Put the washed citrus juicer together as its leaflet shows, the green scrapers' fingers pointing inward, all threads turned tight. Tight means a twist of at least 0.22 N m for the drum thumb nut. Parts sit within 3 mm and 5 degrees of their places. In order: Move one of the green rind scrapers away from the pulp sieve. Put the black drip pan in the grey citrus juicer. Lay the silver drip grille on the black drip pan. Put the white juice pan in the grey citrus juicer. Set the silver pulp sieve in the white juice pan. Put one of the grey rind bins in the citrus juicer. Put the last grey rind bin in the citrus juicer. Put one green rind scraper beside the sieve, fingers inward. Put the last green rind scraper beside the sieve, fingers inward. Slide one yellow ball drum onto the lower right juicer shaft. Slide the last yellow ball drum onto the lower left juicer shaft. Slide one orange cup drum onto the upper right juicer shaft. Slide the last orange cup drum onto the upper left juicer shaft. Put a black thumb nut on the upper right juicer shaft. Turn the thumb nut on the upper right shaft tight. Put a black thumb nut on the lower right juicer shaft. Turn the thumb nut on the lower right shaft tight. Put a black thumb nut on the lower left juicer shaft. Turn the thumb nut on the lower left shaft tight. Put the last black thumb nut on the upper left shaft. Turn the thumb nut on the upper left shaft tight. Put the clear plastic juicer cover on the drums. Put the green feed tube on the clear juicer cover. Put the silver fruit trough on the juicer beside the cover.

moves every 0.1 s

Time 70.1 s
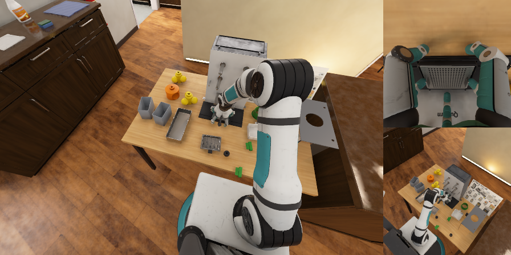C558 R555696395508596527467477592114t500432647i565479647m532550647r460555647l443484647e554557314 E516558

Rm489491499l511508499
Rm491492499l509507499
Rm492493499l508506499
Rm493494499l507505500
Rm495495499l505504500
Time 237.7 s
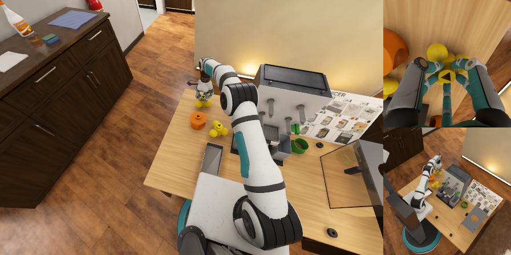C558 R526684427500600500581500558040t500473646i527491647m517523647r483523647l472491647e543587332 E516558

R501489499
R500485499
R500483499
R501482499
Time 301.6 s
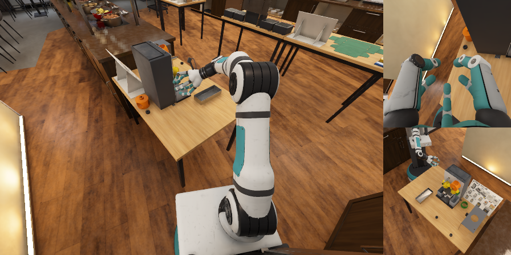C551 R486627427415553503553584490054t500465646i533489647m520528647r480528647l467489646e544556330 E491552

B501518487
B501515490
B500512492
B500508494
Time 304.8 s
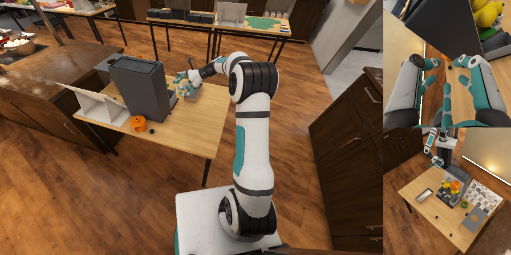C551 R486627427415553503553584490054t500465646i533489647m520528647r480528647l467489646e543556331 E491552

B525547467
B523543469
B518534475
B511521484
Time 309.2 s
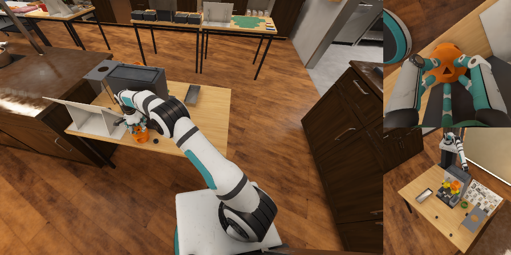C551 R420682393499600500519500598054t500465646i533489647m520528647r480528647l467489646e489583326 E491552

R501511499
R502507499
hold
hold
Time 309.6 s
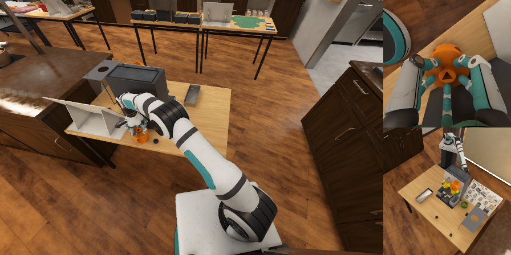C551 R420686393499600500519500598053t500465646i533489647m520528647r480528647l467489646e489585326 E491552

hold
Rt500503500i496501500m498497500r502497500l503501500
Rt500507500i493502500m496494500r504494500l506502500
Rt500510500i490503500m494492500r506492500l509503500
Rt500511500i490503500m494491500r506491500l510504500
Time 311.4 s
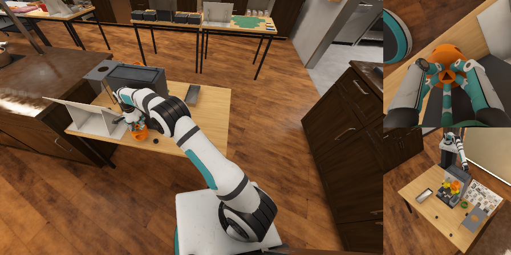C551 R420676393499600500518500598029t500477645i522493645m513518645r487518645l478493645e490581325 E491552

hold
hold
hold
R506496497500503500500
R512493493499507500500t500522487i469508479r519476480l529507481
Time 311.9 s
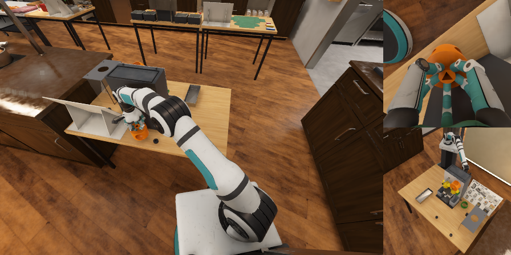C551 R420676392499600500519500598029t500477645i522493645m513518645r487518645l478493645e491579324 E491552

R520489489499511501500
R528487486498514501500
R537484485497518502500
R544483485496520503500
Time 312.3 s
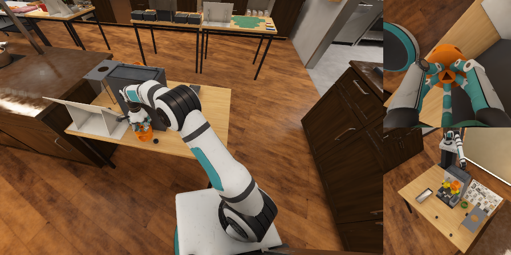C551 R433671387497600498541503591029t500477645i522493645m513518645r487518645l478493645e499566320 E491552

R550483488495522505500
R554484491494523507500
R556484498493523509500
R557484505492522511500
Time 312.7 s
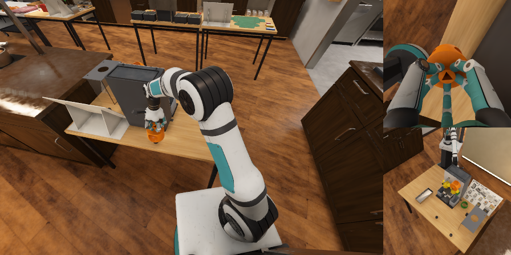C551 R455664383484598492568517571029t500477645i522493645m513518645r487518645l478493645e515551316 E491552

R556485512493522513500
R554485518494522513500
R553485523494522513500
R551486527495522514500
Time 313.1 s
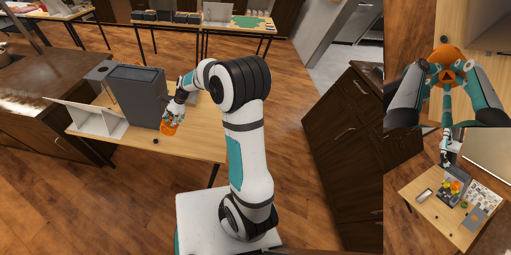C551 R478658391461592492582538542029t500477645i522493645m513518645r487518645l478493645e531545315 E491552

R550486529496521514500
R550486530496520513500
R549486531497520513500
R548486532497520514500i469508479m481475480l530506481
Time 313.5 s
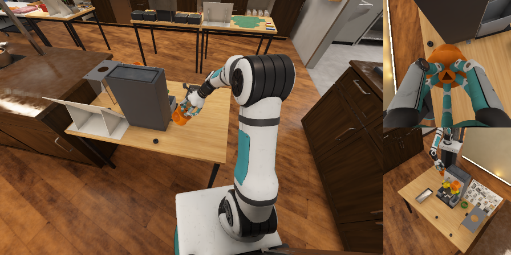C551 R499652405442581502581558512029t500477645i522493645m513518645r487518645l478493645e543546318 E491552

R548486532497520514500
R549487531498519514500
R549487530498518515500
R549487530498518515500
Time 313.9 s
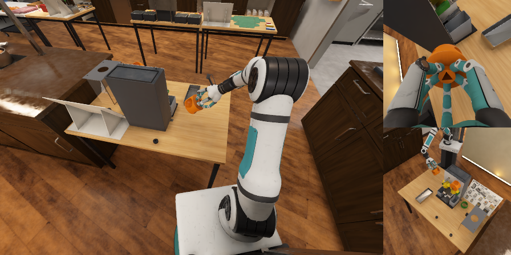C551 R518647418429569516568572490029t500477645i522493645m513518645r487518645l478493645e554550323 E491552

R550487529499519516500
R550486528500518516500
R550486527500518517500
R550487527500518517500
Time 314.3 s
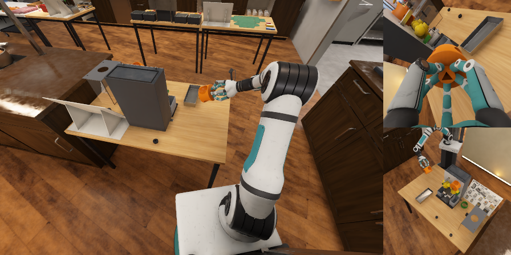C551 R542640434422548539539587471029t500477645i522493645m513518645r487518645l478493645e565555327 E491552

R550487526500518517500
R550486525501518518500
R550486524502518518500
R550487525502518518500
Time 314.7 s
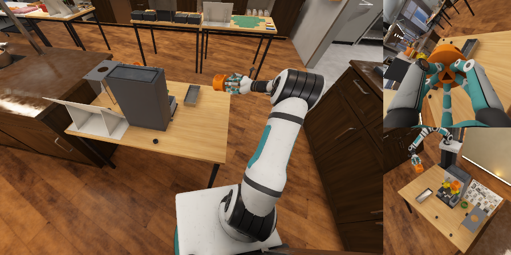C551 R565634446425527560506593465029t500477645i522493645m513518645r487518645l478493645e575563330 E491552

R550487524501517518500
R549487523501517517500
R544487521501516515500
R538489518501514514500i468507479r519476481l530506481
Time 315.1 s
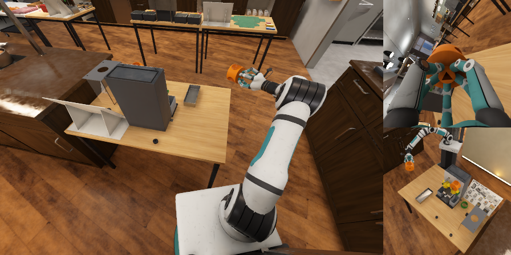C551 R587628457438509578473591468029t500477645i522493645m513518645r487518645l478493645e583570333 E491552

R528492513501511511500
R519494508501508507500
R509496503501505503500
hold
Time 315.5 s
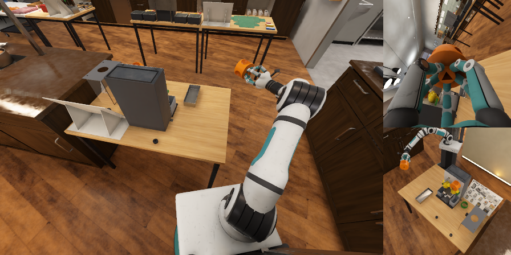C551 R597626462447502585459587473029t500477645i522493645m513518645r487518645l478493645e585573333 E491552

hold
hold
hold
hold
R498498499
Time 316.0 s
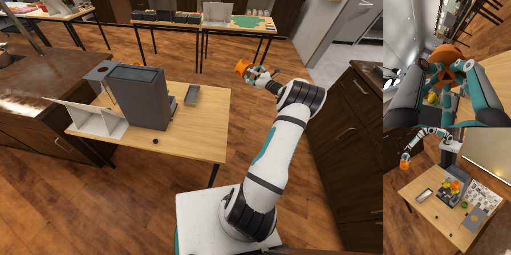C551 R597626462448501585459587473029t500477645i522493645m513518645r487518645l478493645e585573333 E491552

R497498499
hold
hold
hold
B500498501
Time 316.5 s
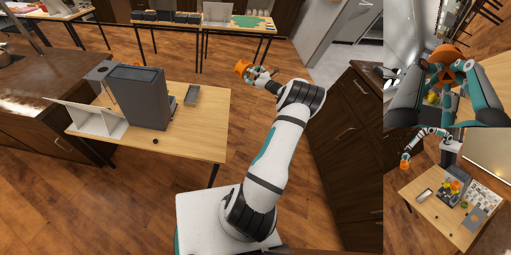C551 R596626462448501585459587473029t500477645i522493645m513518645r487518645l478493645e584572333 E491552

R499498499501500501500 B498493505
B496484511
B494474518
B493465524
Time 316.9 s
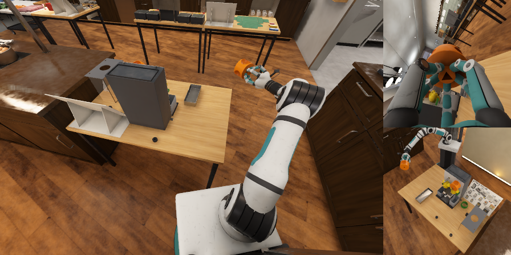C551 R597626462448501585458587474029t500477645i522493645m513518645r487518645l478493645e585572333 E491552

B492458529
B490452534
B489447537
B489443539
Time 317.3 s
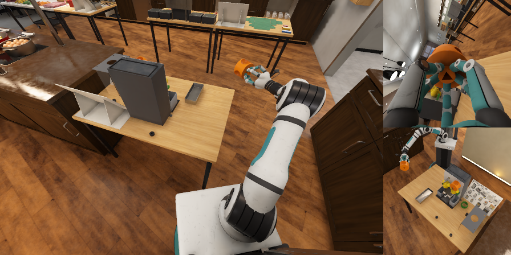C551 R597626462448501585458587474029t500477645i522493645m513518645r487518645l478493645e585573334 E491552

R501499499500500500500t500522486i468506478m482476480r519477481l530505481 B489441541
B489441541
B489443540
B490446538
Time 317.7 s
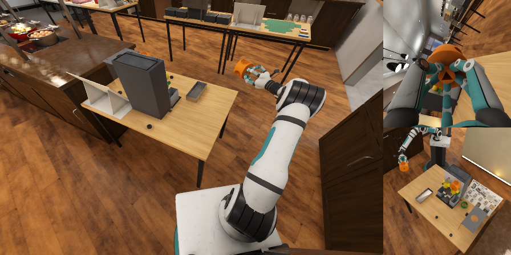C551 R596626462448501585458587474029t500477645i521493645m513518645r487518645l478493645e584573334 E491552

B490451535
B491457531
B492464525
B494472519
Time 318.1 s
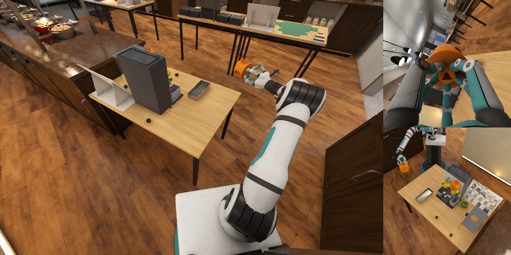C551 R596626462448501585458587474029t500477645i521493645m513518645r487518645l478493645e585573334 E491552

B496481514
B498490507
B499497502
B500497502
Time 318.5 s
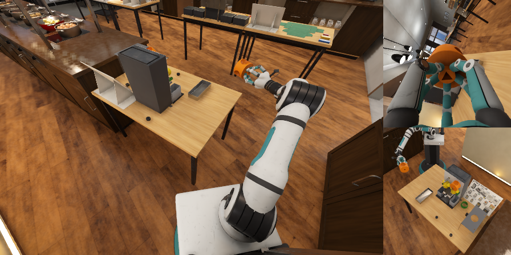C551 R596626462448501585458587474029t500477645i521493645m513518645r487518645l478493645e584573333 E491552

B500494504
B500490507
B501486509
B501483511
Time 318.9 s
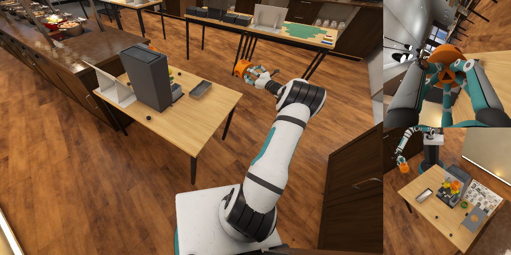C551 R597626462448501585458587474029t500477645i521493645m513518645r487518645l478493645e585573334 E491552

B500480513
B500477515
B501473517
B501470519
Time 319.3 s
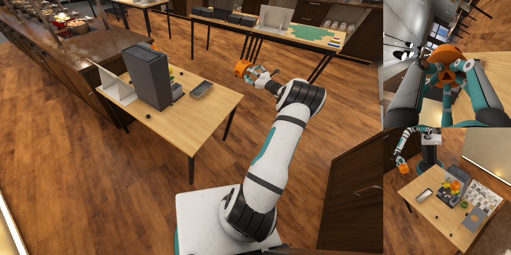C551 R597626462448501585458587474029t500477645i521493645m513518645r487518645l478493645e585573334 E491552

B501467521
B501465523
B501462526
B501459527
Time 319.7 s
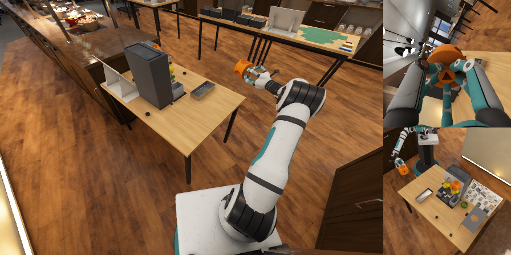C551 R597626462448501585458587474029t500477645i521493645m513518645r487518645l478493645e585573334 E491552

B502455529
B502453531
B502451532
B502448534
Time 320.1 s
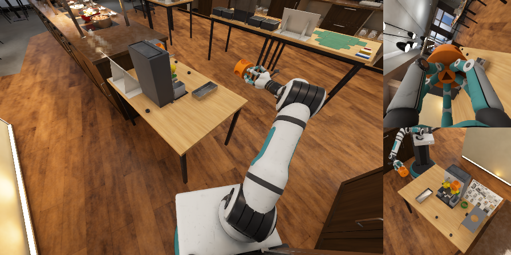C551 R596626462448501585458587474029t500477645i521493645m513518645r487518645l478493645e585573334 E491552

B502446536
B502444537
B503441538
B503439539
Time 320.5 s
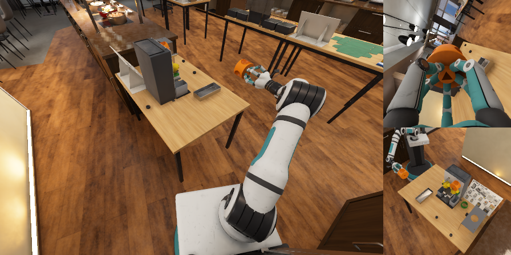C551 R597626462448501585458587474029t500477645i521493645m513518645r487518645l478493645e585573334 E491552

B503437541
B503436542
B503434543
B503433544
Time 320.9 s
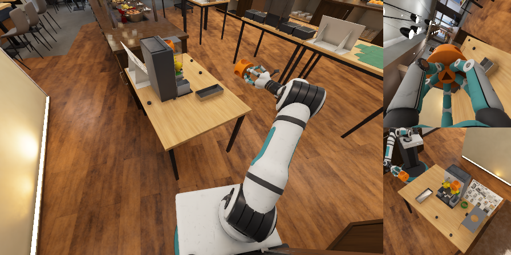C551 R597626462448501585458587474029t500477645i521493645m513518645r487518645l478493645e585573334 E491552

B504431545
Rt500523485i467506477m482477481r518478482l530505480 B504430546
B504429547
B504428547
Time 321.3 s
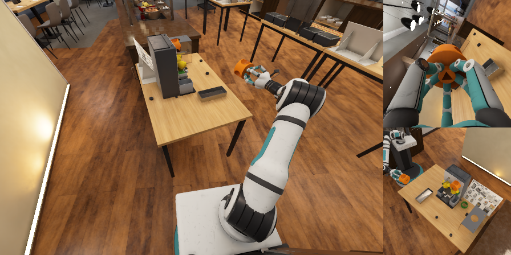C551 R596626462448501585458587474029t500477645i521493645m513518645r487518645l478493645e587573335 E491552

B504427548
B504427548
B504426548
B504425549
